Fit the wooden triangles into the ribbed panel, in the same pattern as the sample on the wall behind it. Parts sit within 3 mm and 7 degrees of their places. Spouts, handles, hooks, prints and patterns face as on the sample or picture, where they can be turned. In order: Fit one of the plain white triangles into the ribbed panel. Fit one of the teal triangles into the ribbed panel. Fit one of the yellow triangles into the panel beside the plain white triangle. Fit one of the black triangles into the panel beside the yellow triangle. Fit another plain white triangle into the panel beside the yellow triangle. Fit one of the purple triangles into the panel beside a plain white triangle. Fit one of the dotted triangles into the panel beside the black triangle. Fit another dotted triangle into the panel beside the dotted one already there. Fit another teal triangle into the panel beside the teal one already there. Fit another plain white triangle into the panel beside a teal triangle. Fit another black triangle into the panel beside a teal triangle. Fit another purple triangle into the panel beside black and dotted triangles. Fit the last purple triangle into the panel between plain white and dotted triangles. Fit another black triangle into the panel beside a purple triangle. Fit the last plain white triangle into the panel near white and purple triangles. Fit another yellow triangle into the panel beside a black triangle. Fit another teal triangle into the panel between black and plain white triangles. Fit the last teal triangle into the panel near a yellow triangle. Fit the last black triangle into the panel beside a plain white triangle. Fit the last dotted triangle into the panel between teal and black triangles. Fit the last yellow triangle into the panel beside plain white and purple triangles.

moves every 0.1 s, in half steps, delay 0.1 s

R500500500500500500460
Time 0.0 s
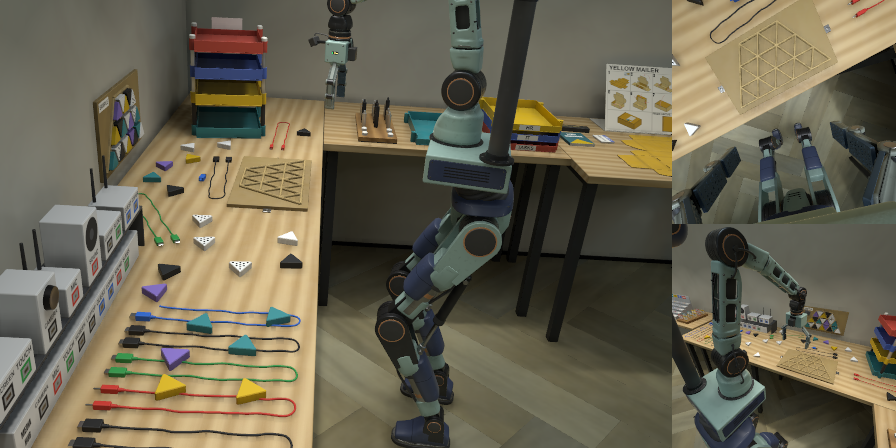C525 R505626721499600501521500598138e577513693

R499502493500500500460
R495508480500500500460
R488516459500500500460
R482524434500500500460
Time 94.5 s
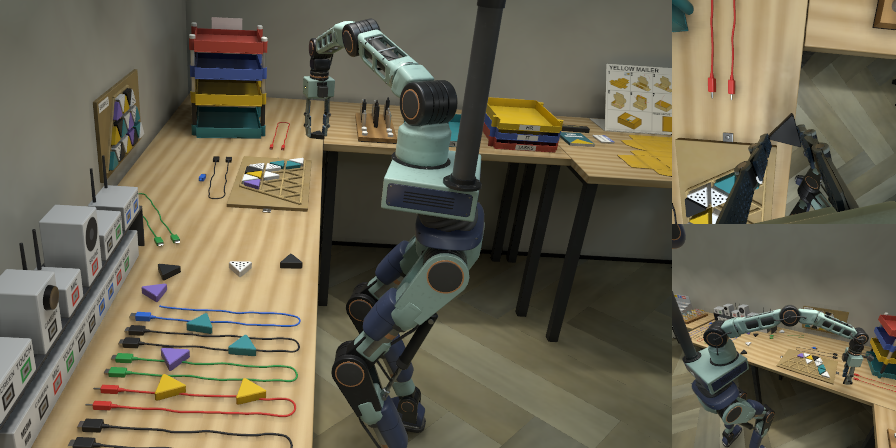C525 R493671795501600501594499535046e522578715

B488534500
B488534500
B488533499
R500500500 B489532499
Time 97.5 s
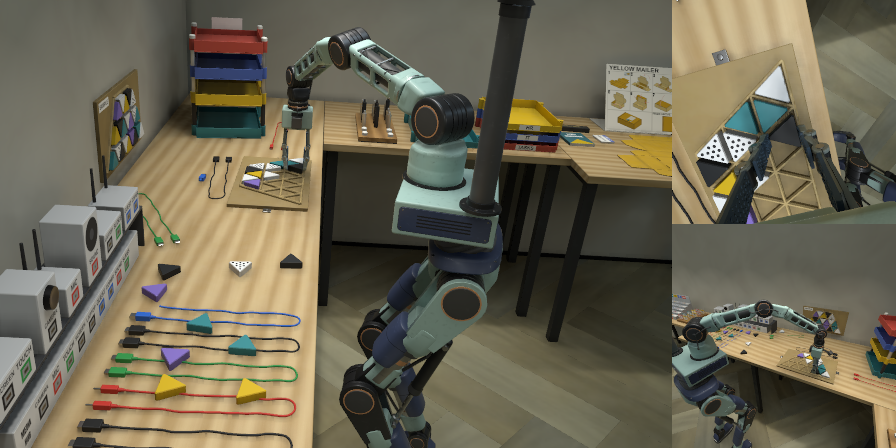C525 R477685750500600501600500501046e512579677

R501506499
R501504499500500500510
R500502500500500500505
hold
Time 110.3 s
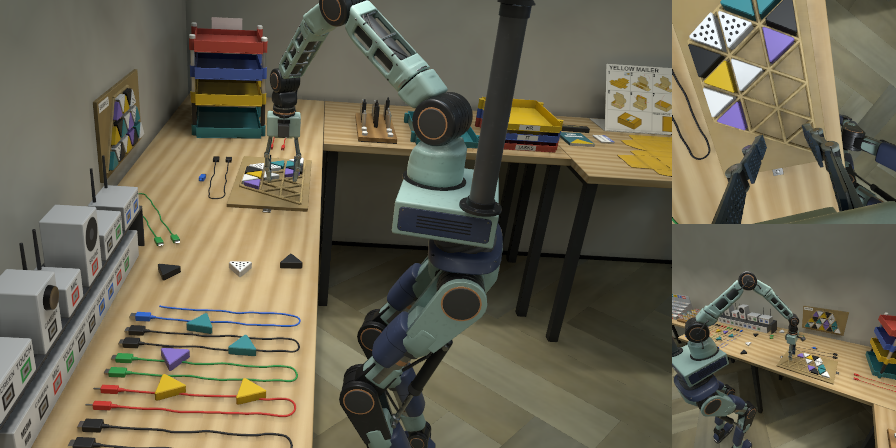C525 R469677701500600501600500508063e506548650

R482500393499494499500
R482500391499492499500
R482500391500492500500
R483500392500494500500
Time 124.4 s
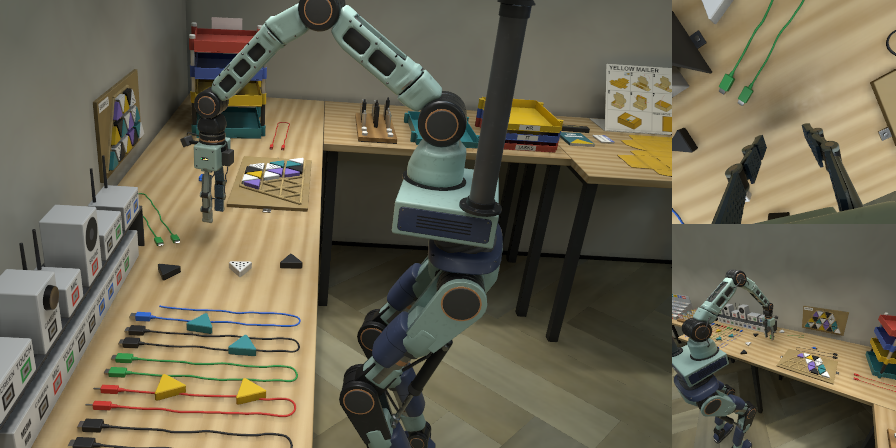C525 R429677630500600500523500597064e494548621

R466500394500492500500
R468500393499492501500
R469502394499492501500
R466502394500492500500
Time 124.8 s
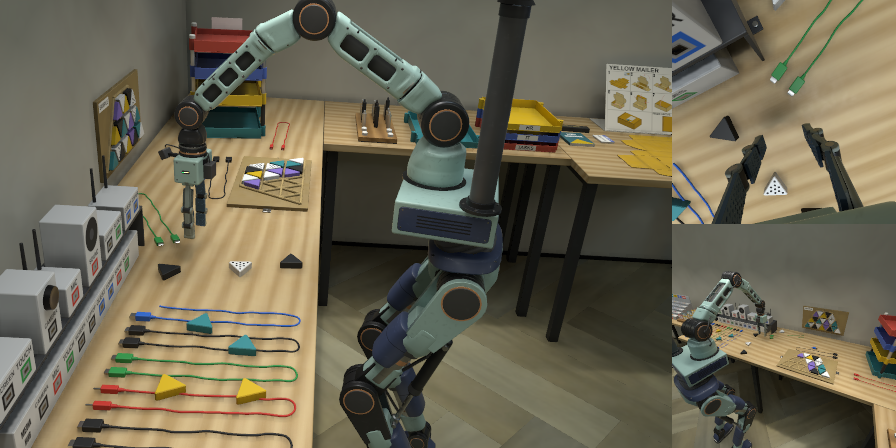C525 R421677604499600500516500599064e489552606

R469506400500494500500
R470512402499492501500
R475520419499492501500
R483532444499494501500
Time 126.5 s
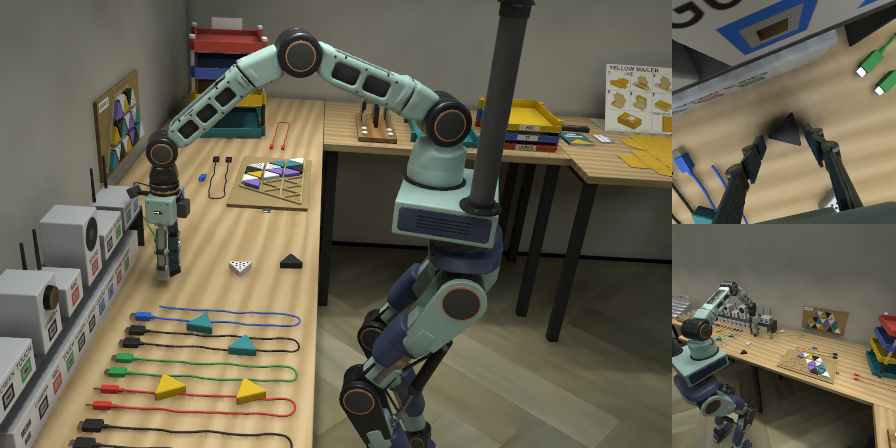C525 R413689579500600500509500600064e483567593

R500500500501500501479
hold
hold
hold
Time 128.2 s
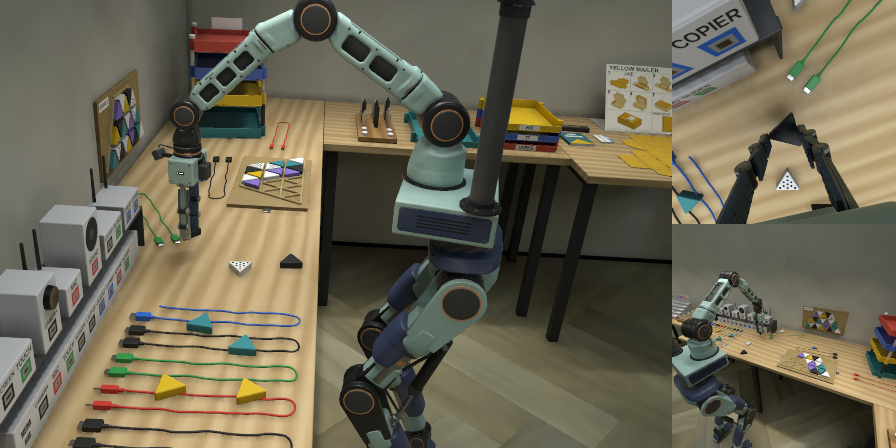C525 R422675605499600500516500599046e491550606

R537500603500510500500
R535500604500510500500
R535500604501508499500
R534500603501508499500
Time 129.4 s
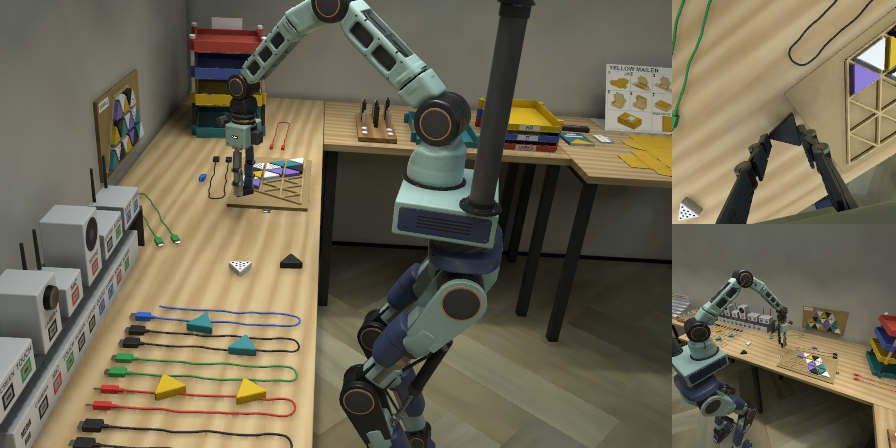C525 R445675674500600501538499593046e502546641

R534502603500510500500
R534504603501510501500
R533506596501508501500
R530512587503508500500
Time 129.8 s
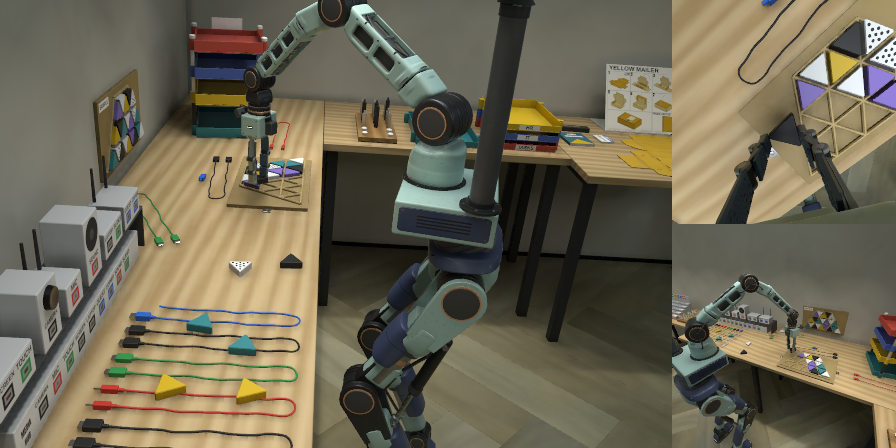C525 R453675698500600500545500589046e506551653

R520526559501506499500
R512536536500504500500
R504534516
R500522503
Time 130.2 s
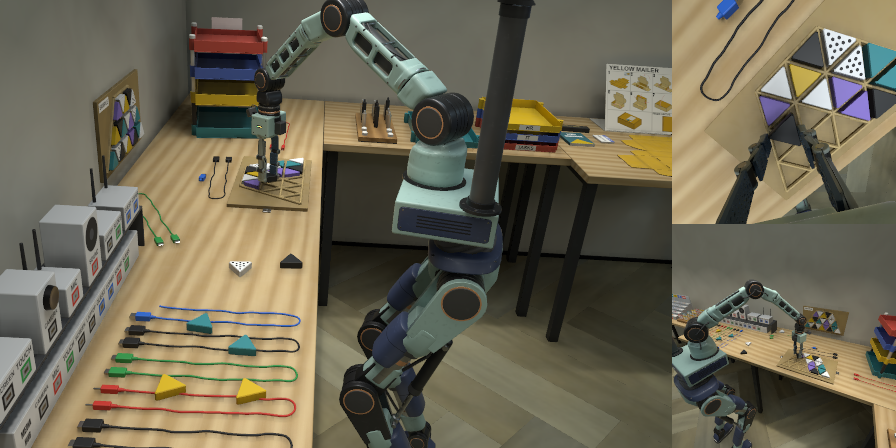C525 R458681712500600500549500587046e507559662

R499510499503500500500
hold
hold
hold
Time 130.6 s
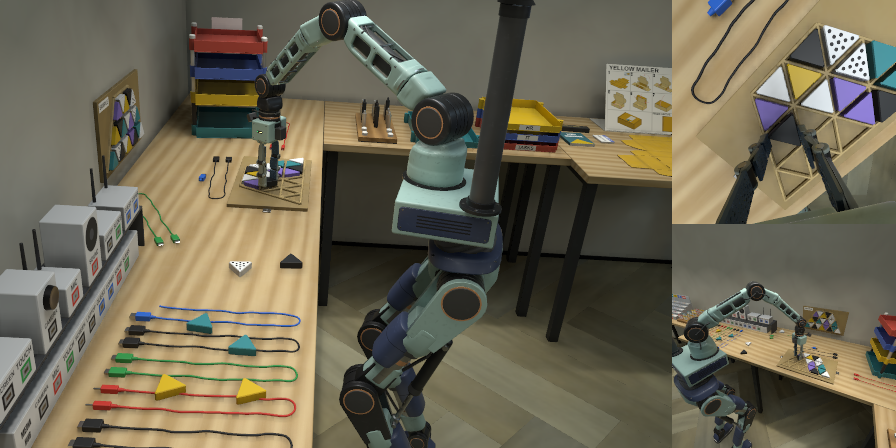C525 R458683712500600501549499587046e506559661

hold
hold
hold
R501500499
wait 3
R499506501
R499510501497500500500
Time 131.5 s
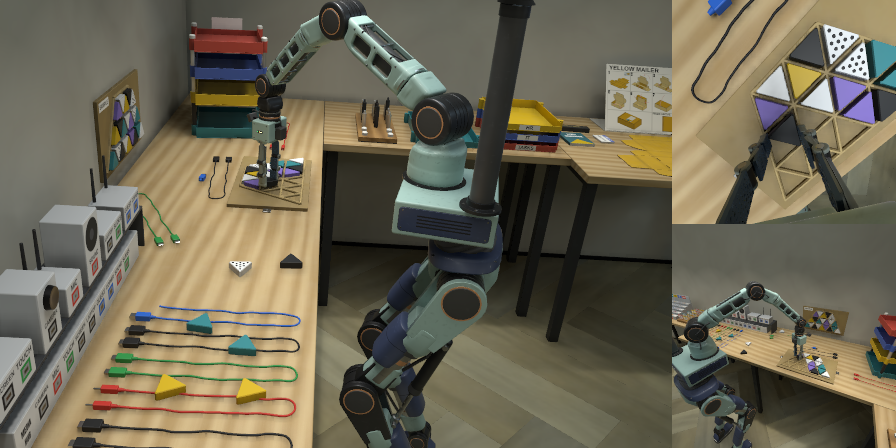C525 R458683712500600501549499587046e506559661

R499514501
R499512501
R500508500501502501500
R500506500501500501510
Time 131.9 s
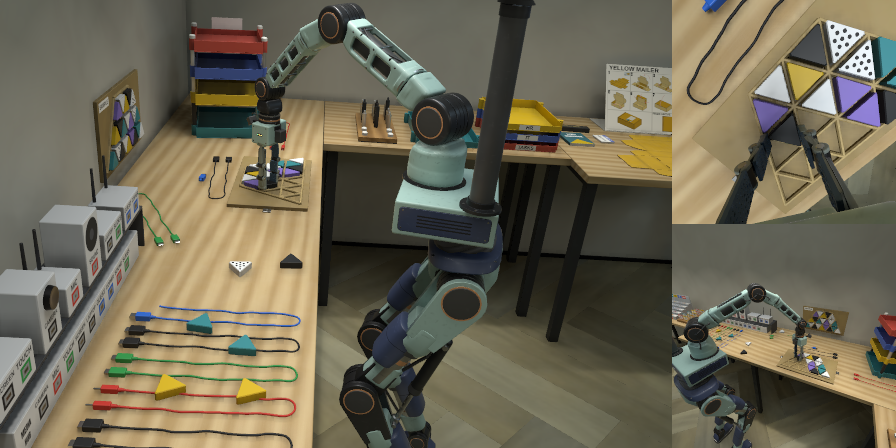C525 R458686712500600500549500587046e506561662

R500502500500500500505
hold
hold
R500498500
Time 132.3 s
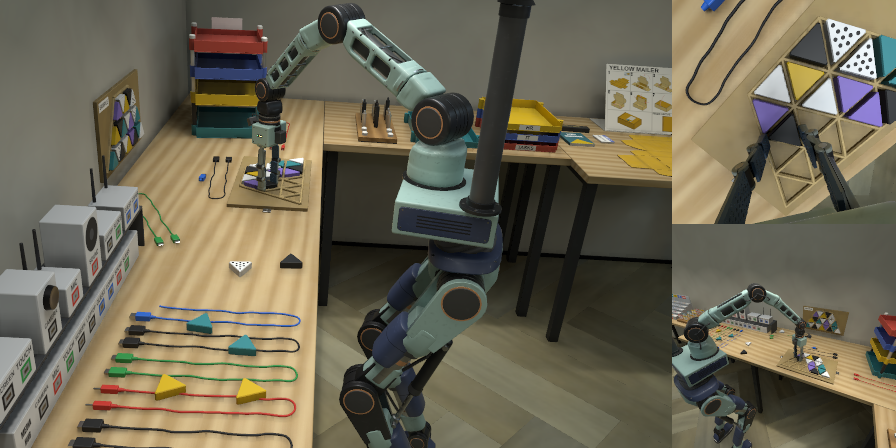C525 R458686712500600500549500587051e506562662

R500486500
R496474498500500500512
R478464482501498501500
R456462462503496503500
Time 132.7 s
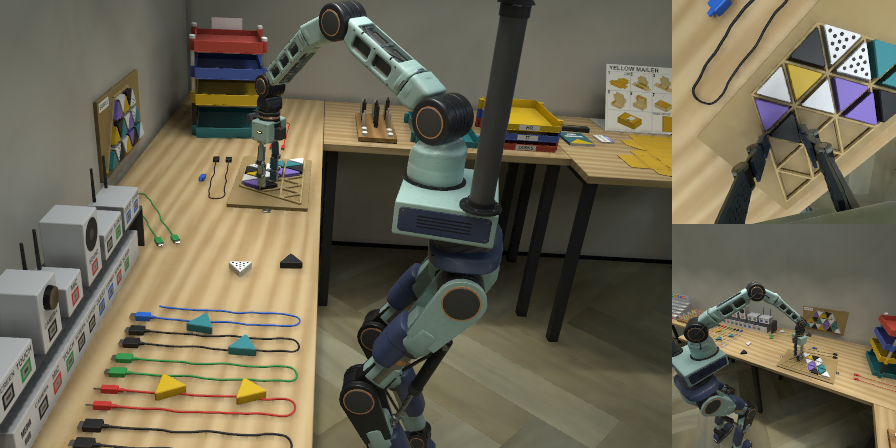C525 R456681711499600501549500587059e506558660

R437472442503496506500
R424484434503494506500
R420494430504492507500
R417498430504492510500
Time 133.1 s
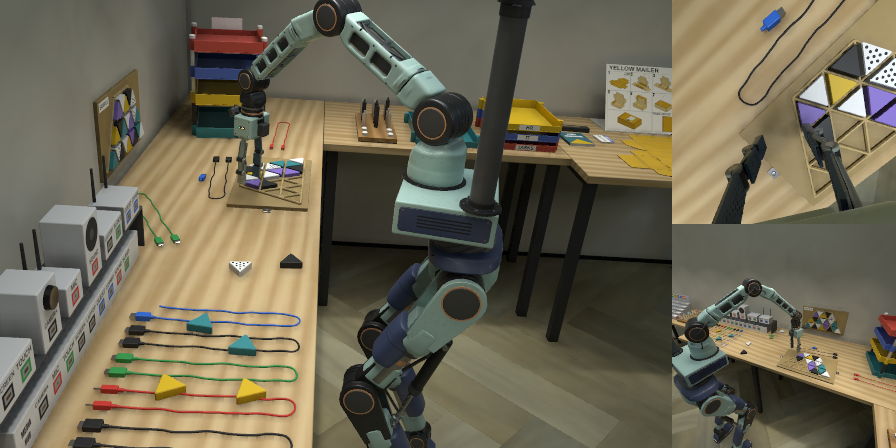C525 R443677699495600503546500589063e502556654

R419500428504492510500
R417502430504492510500
R419502428504492510500
R417500430504492510500
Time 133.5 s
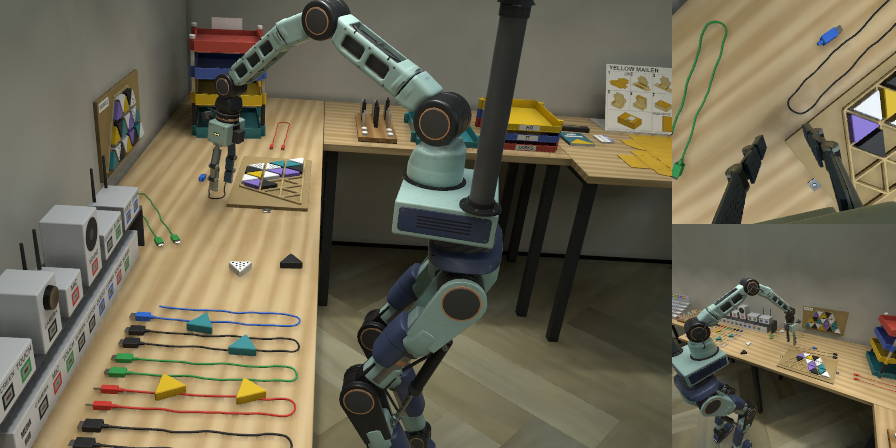C525 R424677683488599505540500592063e496557645

R421500431504492510500
R420500430504492510500
R418500431504492510500
R417500430503492511500
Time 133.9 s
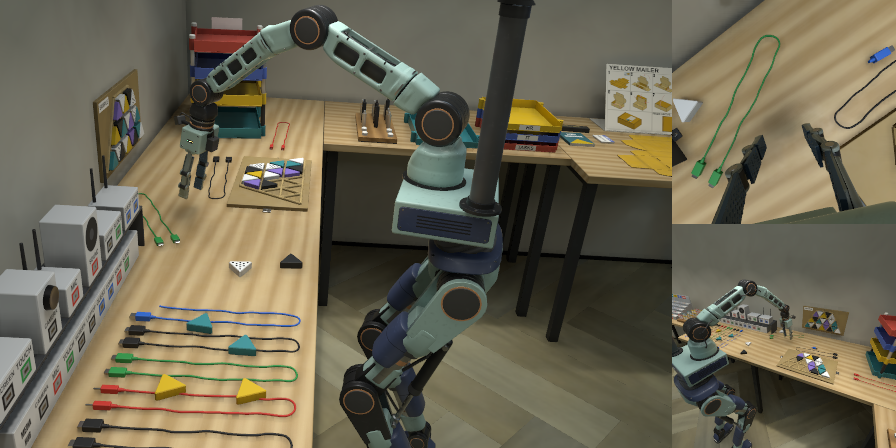C525 R404677666480598508534500594064e488562634

R419500428503492511500
R417500430503492511500
R418502431503492509500
R420504433503492509500
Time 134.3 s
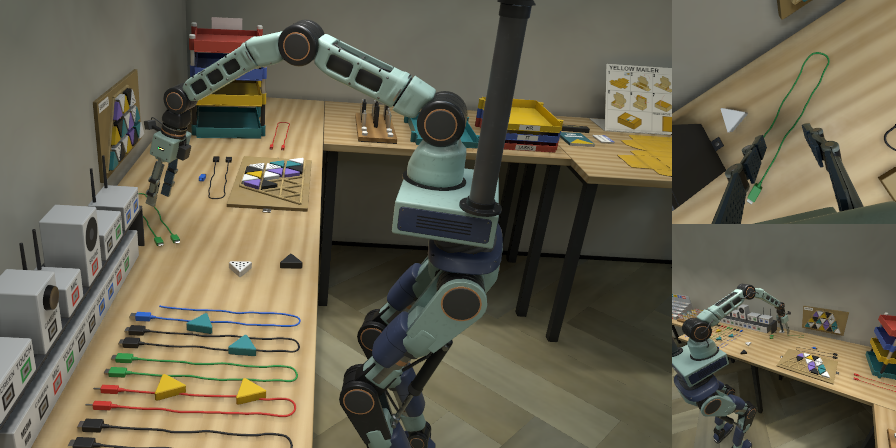C525 R388677652473596508529500596063e483568627

R423506433503492511500
R431512439501492513500
R447520456501492510500
R465528472503494509500
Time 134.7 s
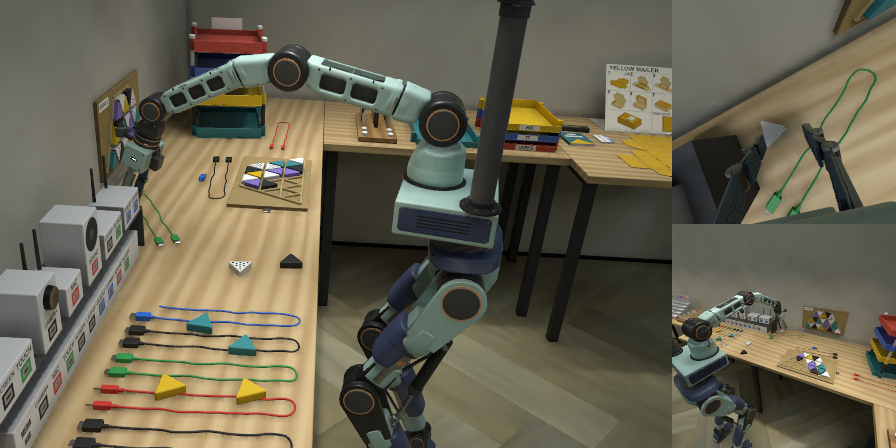C525 R371680637466594508522500598063e477584619

R481526485
R494520497500498503500
hold
R501504501
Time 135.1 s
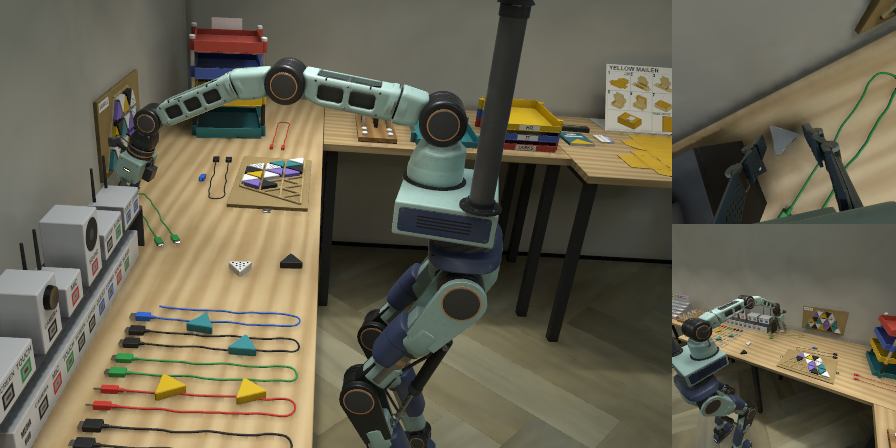C525 R369684635463593508520500598063e476589618

hold
hold
R501508501
R501516501501502501500
R501520501
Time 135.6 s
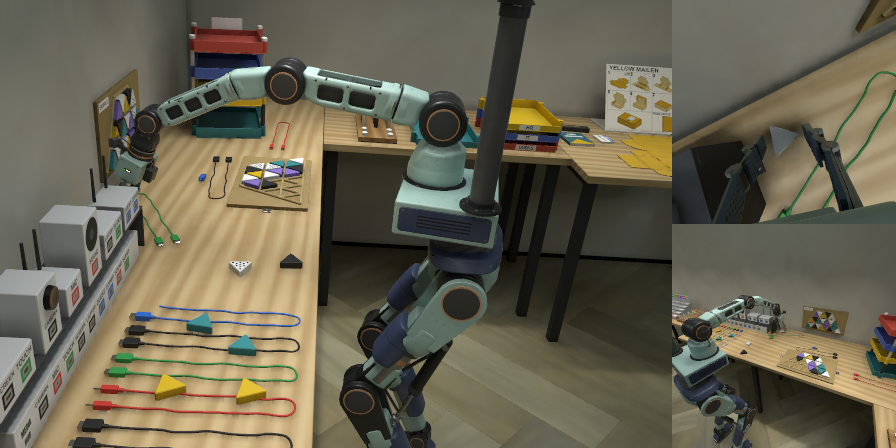C525 R369685635463593508520500598063e476589618

R500518500
R500512500
R500506500
hold
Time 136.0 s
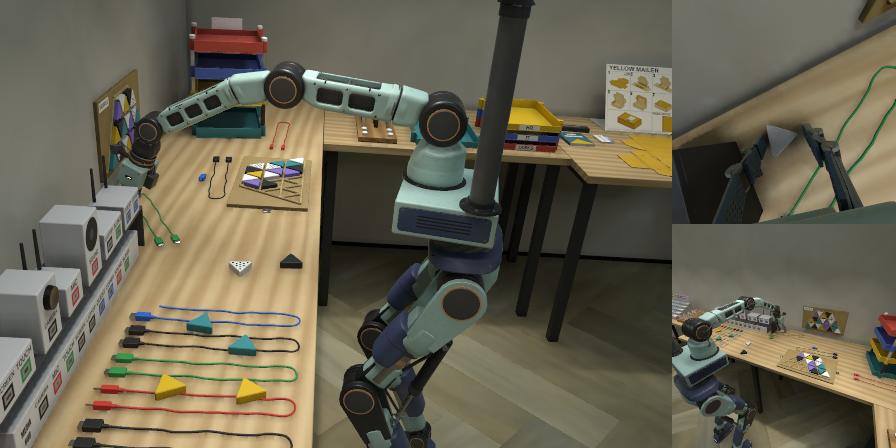C525 R369689635462592509521500598064e476591618

R500500500500500500479
hold
hold
hold
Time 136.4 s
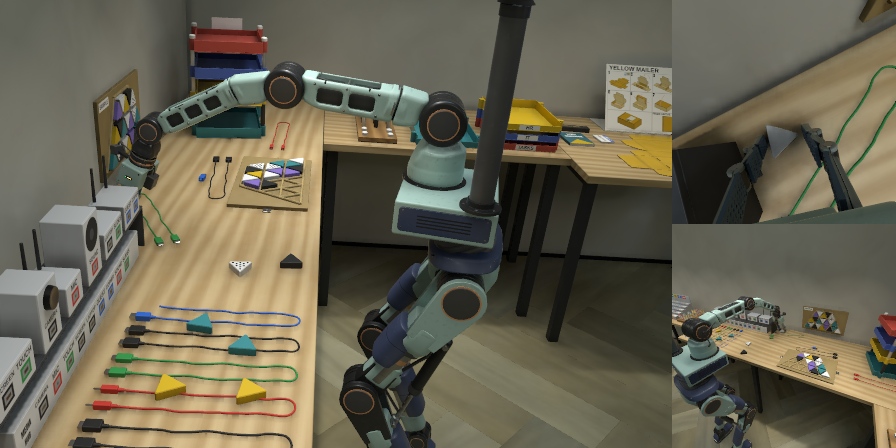C525 R369689635462592509521500598050e476591618

hold
hold
R500498500500500500495
R500488500
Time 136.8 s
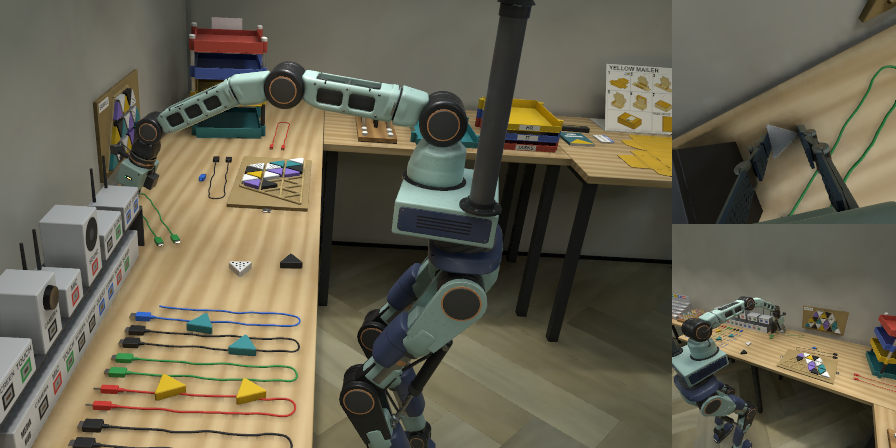C525 R369689635462592509521500598046e476591618

R501472501
R514450512500498500500
R532438528500494500500
R555448547499490499500
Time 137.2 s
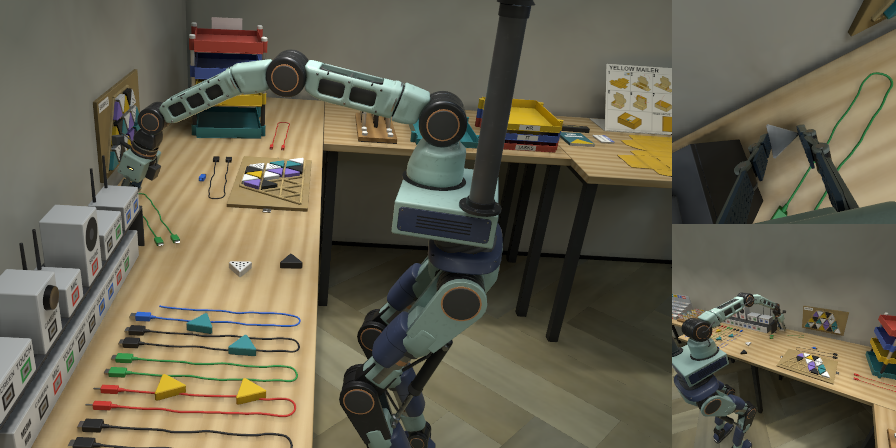C525 R371681637462592508520499598046e477584618

R573470560499486499500
R582486569499484499500
R584492572499482499500
R583498570499482499500
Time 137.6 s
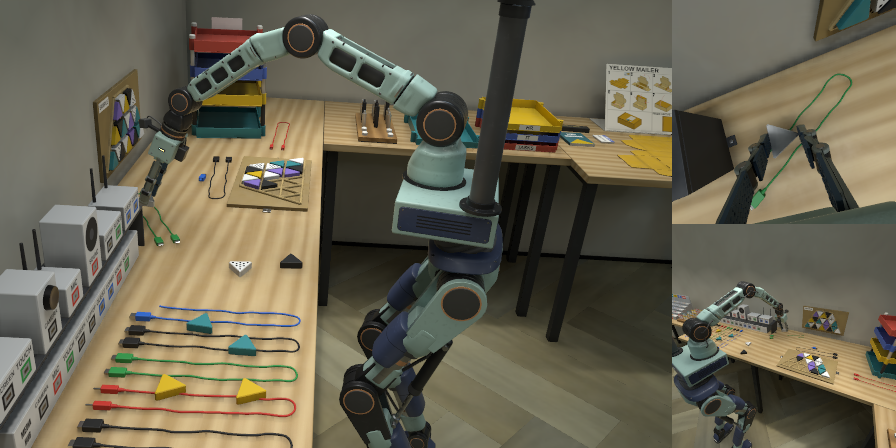C525 R390674653461592503508500600046e488562634

R583500570499484499500
R581500572499484499500
R581500572499482499500
R582500569499482499500
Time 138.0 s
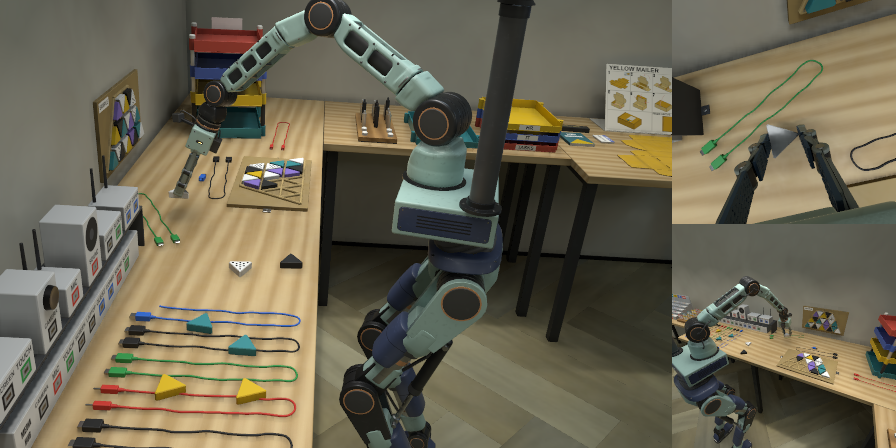C525 R406674667461592499496500600046e497556646

R583500570500484500500
R581500572500484500500
R581500572499484499500
R580498570499484499500
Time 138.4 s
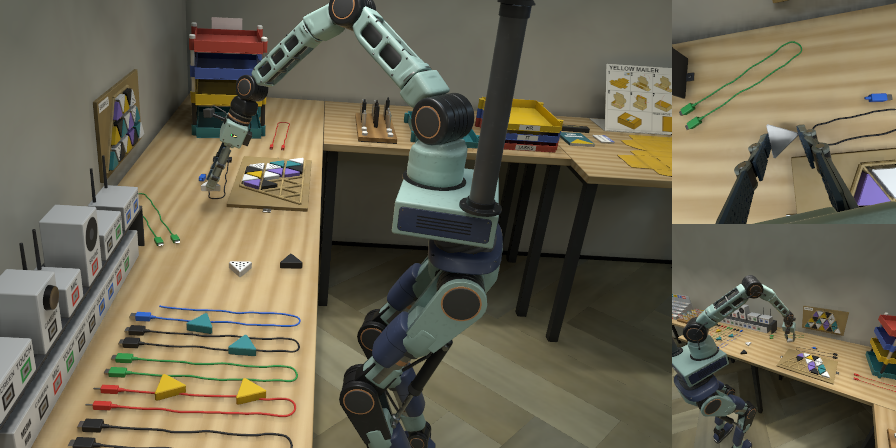C525 R426674685462592494482500598046e515553665

R582500569500482500500
R580500570500482500500
R580500570499484499500
R581500572500484500500
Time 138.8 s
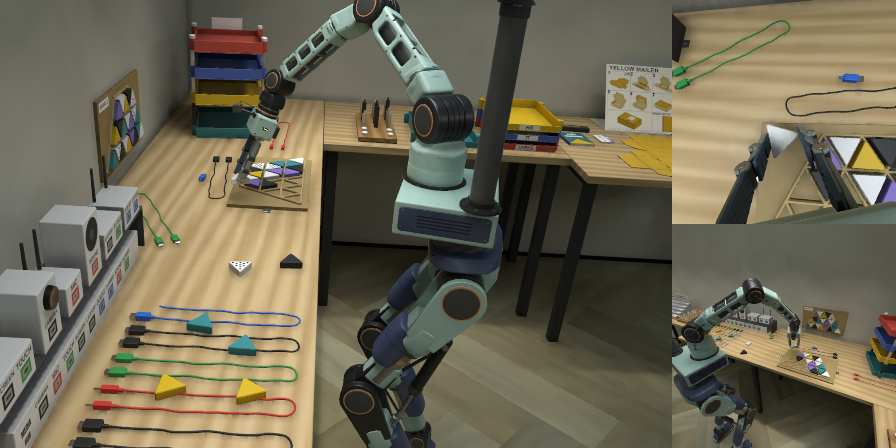C525 R442674698464592489471500596046e527554674

R583500573500484500500
R580502570500484500500
R579504569501484499500
R575506564501484499500
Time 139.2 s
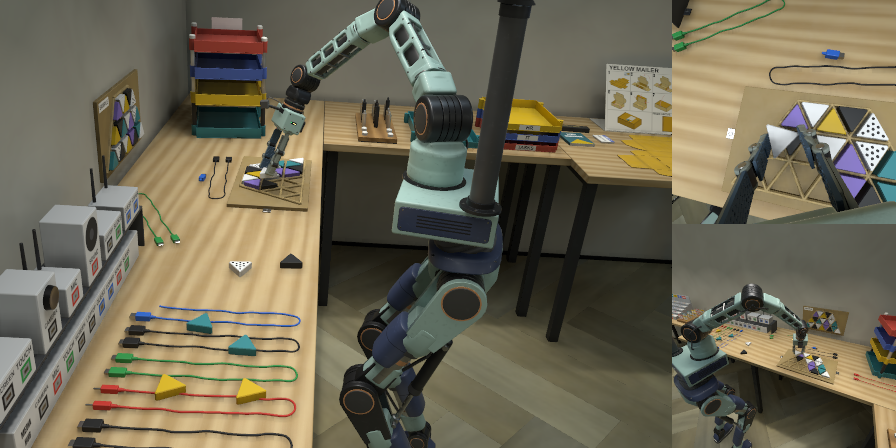C525 R461675714465593485459499591046e541557682

R568512560500486500500
R547524544500490500500
R528534523500494500500
R511532509501496499500
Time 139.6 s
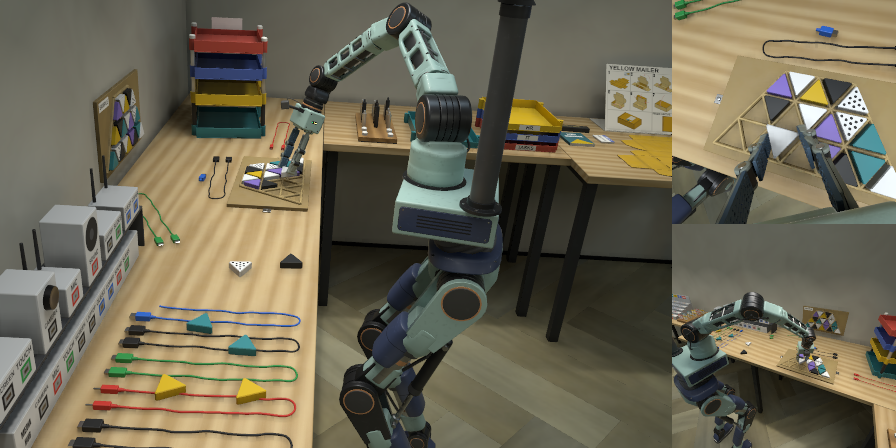C525 R474678725467593482450500587046e549564688

R503522503
R499512499
hold
hold
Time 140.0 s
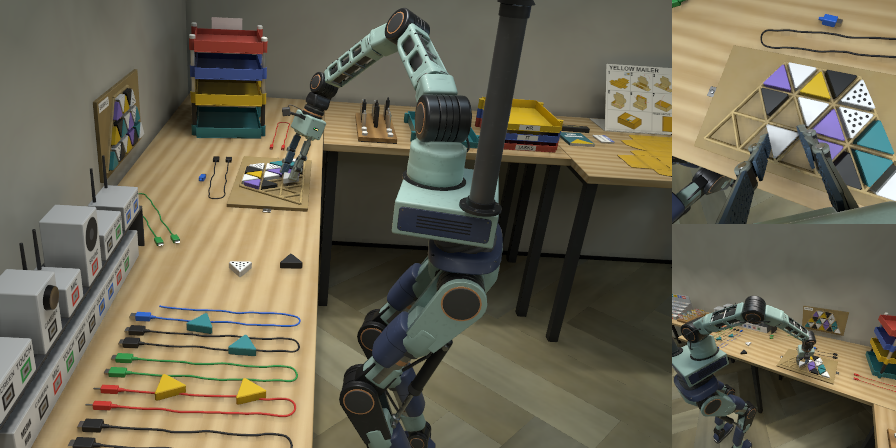C525 R474683726468593482449499586046e549567689

hold
R499504501
R499510501
R500514500
R501514501
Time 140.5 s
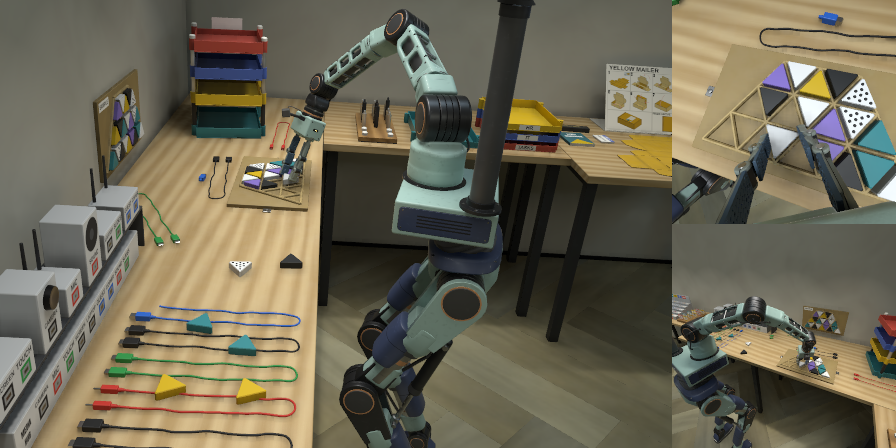C525 R474684726468593482449499586046e549568690

R501510501
R500506500500500500510
R500502500500500500505
hold
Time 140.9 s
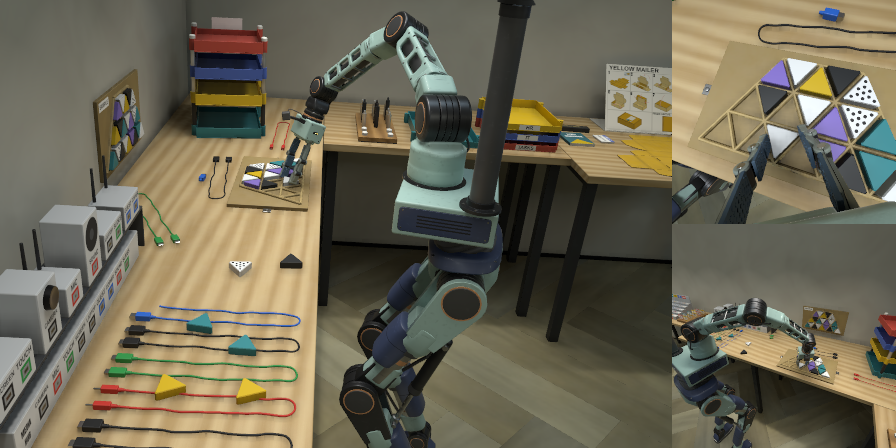C525 R474686726468593482449499586053e549570690

hold
R500498500
R499488499
R499474493501502499512
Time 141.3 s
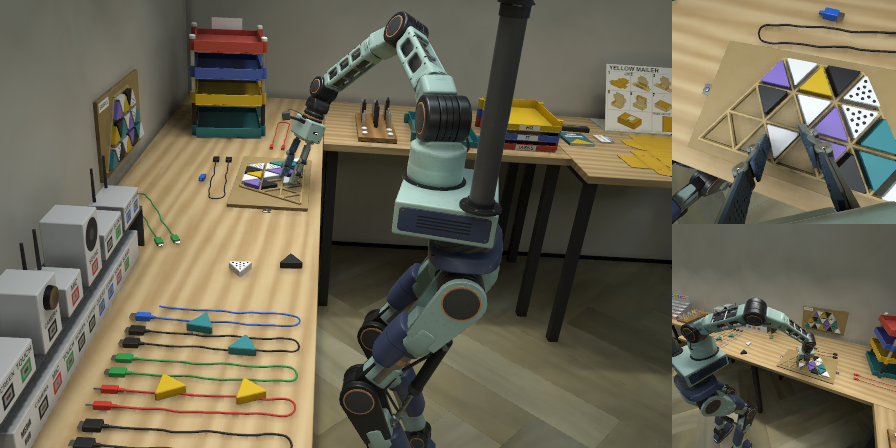C525 R474686726468593482449500586051e549570690

R496452476503502497500
R494436459504500496500
R490428440506500495500
R488432423504502493500
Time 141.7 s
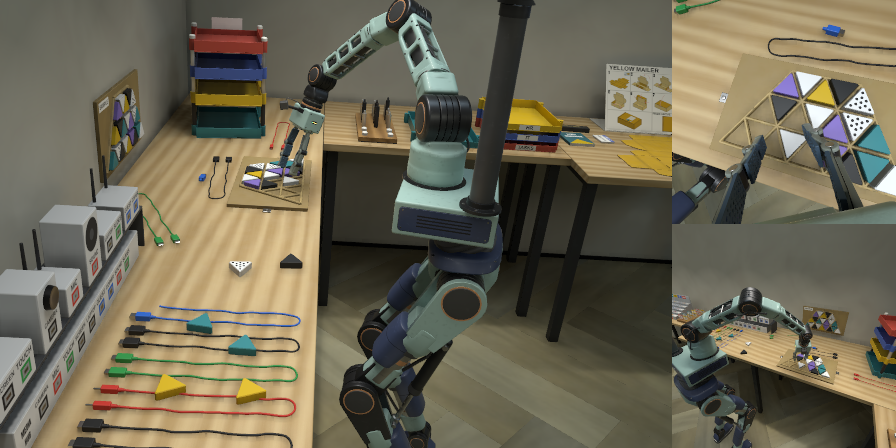C525 R473674720469594485450498587064e549559686

R487440411503502492500
R486452406503500492500
R486464403503500492500
R486474398502500493500
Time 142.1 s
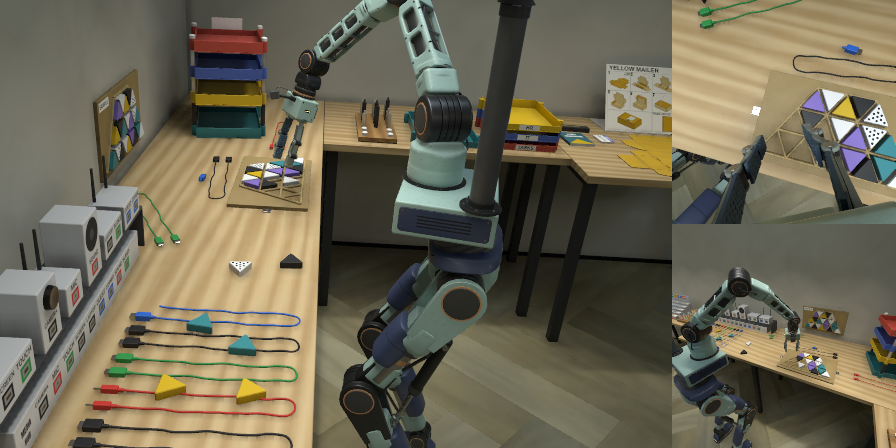C525 R470662700474596489451497587063e546542672

R485482396502500493500
R485488396502500493500
R485494396500498494500
R485498396500498494500
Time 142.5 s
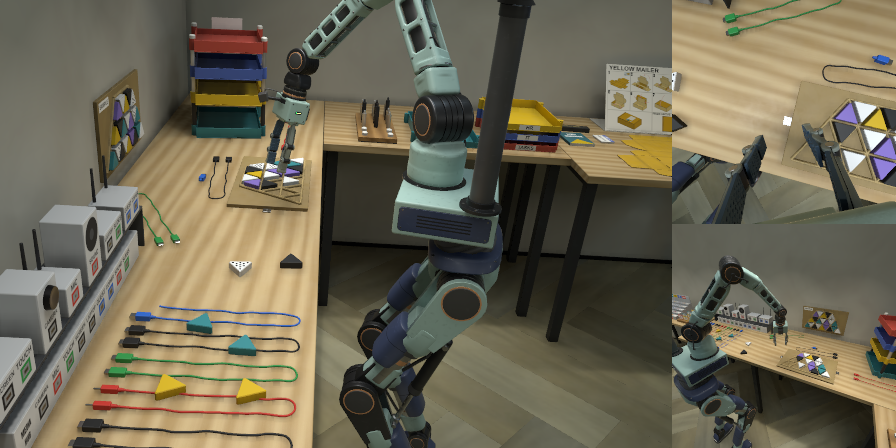C525 R466658677479597491452498587063e540531658

R485502396500500494500
R485504393500500494500
R485504396499498496500
R485506393499498496500
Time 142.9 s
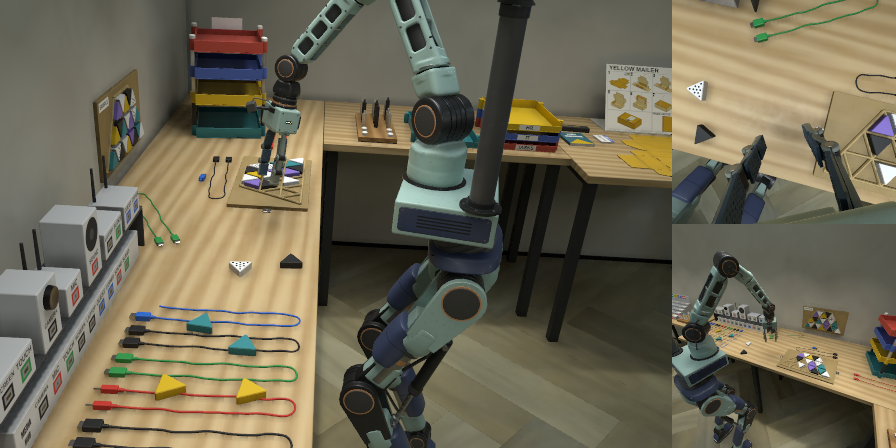C525 R462659651483598491451499587063e532526644

R485506396499500496500
R486508395499500496500
R485506393
R485506396499498499500
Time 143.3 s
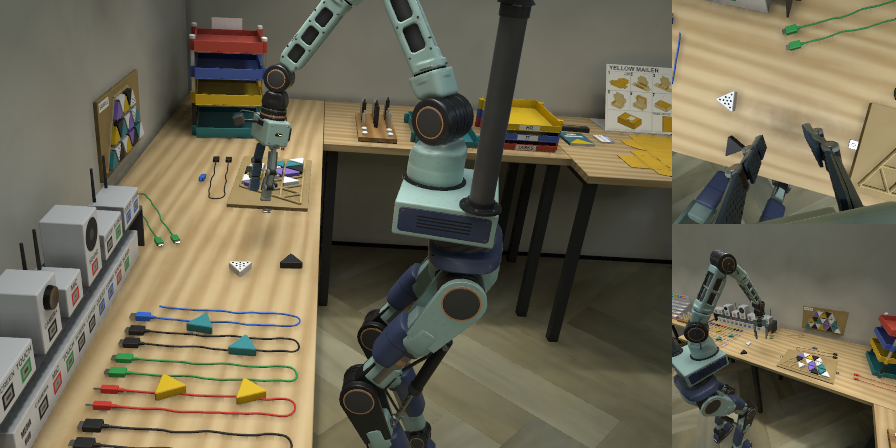C525 R459660630486599491451501587063e527525636

R486506398499498496500
R485504396
R485504393499500499500
R485504393
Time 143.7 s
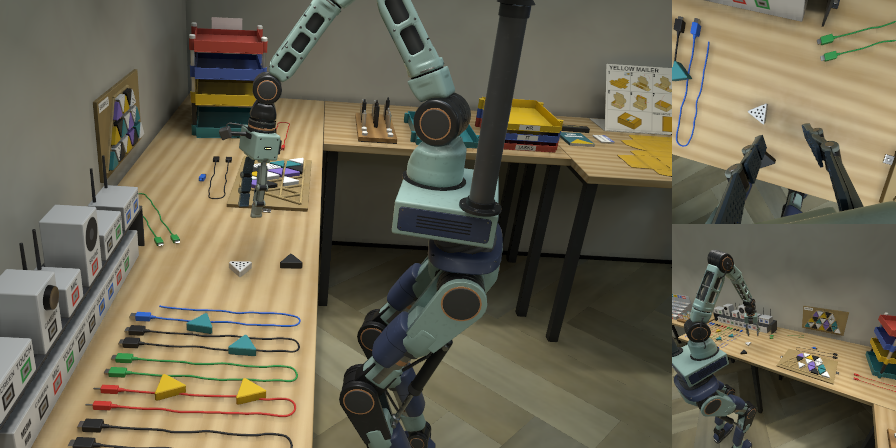C525 R455662603488599491450502587063e519525622

R485502396499500499500
R485502396
R485502393497500500500
R486502395
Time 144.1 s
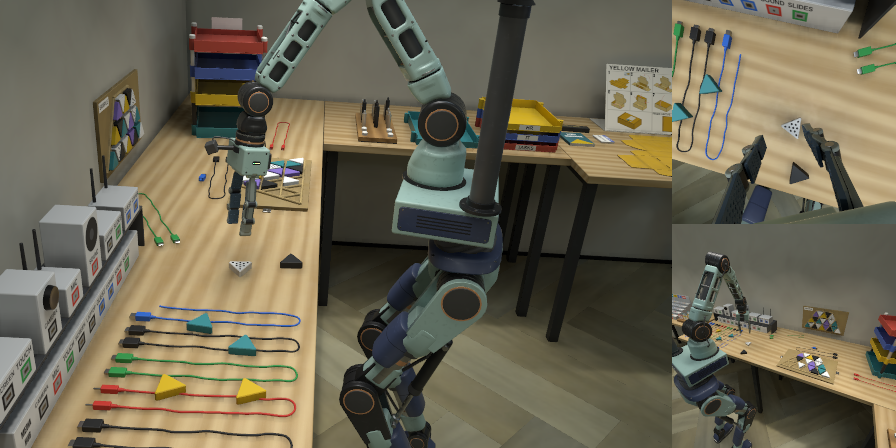C525 R452662583489599490450503587063e514527613

R485502396
R483500395
R483500392497498500500
R485500393
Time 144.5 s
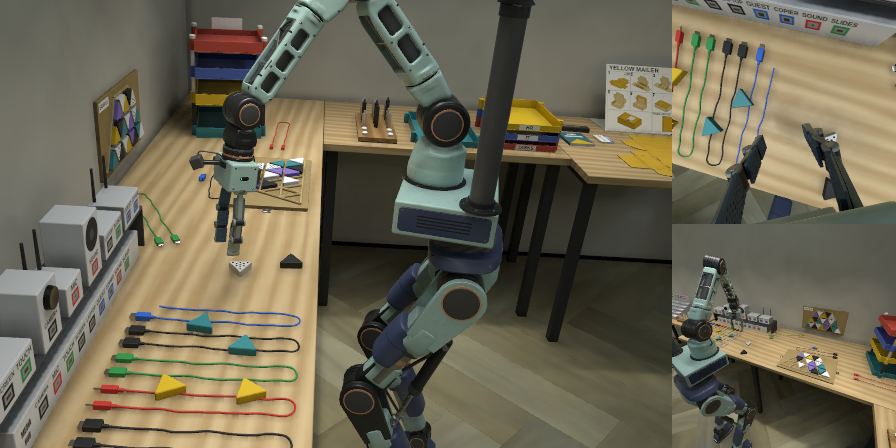C525 R449662559489599489450504587063e510530601

R483502395
R485502393499500501500
R486504395
R485504396
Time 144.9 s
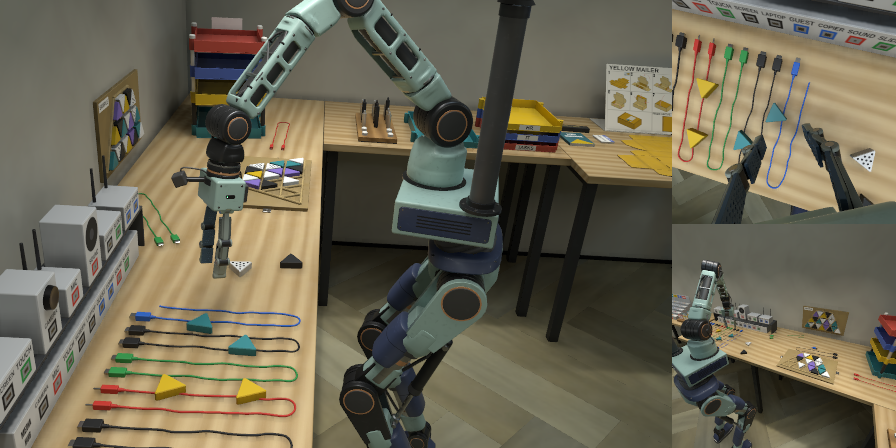C525 R445662536489599488450505586063e505536589

R483508395
R483510395
R485514393
R486520398
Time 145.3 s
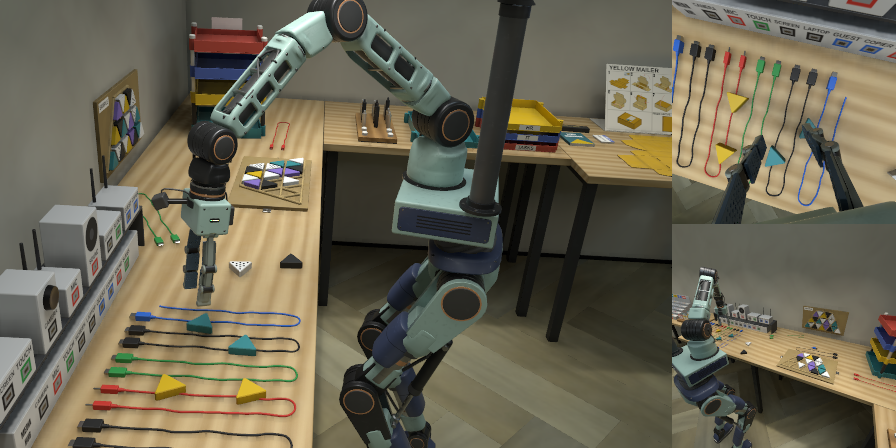C525 R442664512489599488450505586063e501546575

R484530402501500501500
R484540405503502500500
R487552413504502502500
R489558430504500502500
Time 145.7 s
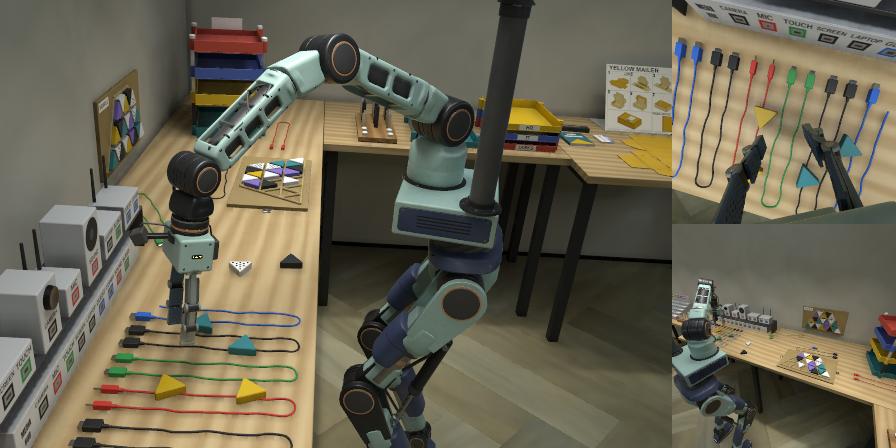C525 R439672491490599491451503587063e499563559

R491554453504500502500
R492548471503500500500
R496534484
R499522493500500500500
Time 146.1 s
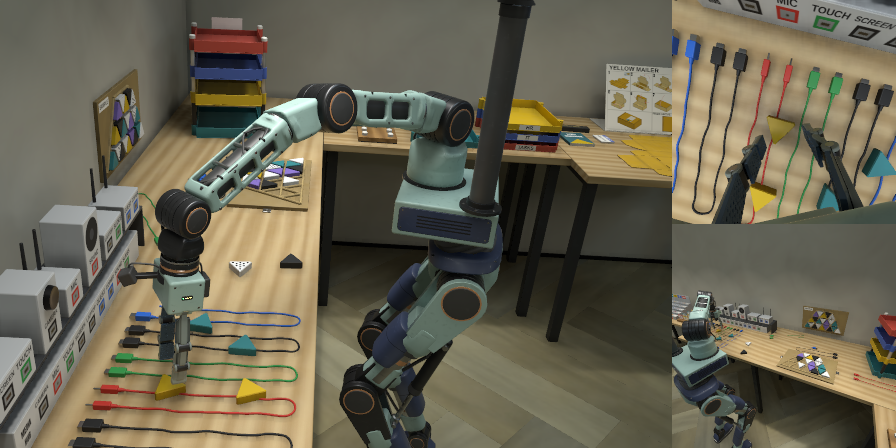C525 R437683482490599494451500587063e499584548

R499508499
R500502500
R500500500
hold
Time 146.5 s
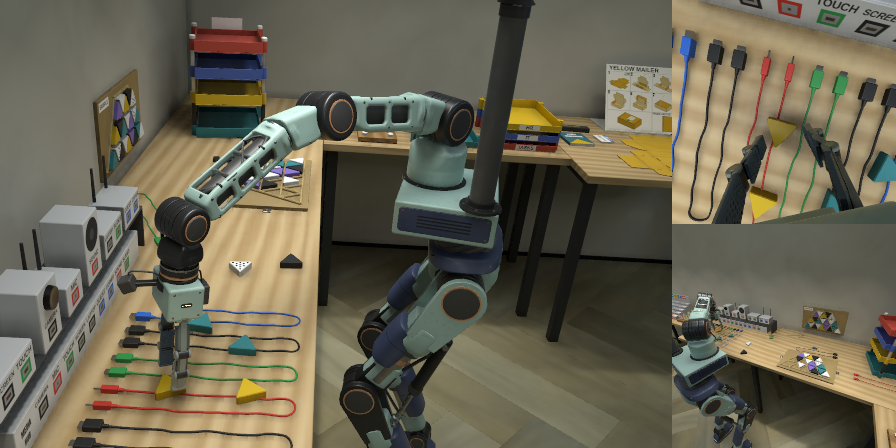C525 R437685481490599494451500587063e499587547

hold
R499506501501502501500
R497514500
R497518500
R499516501
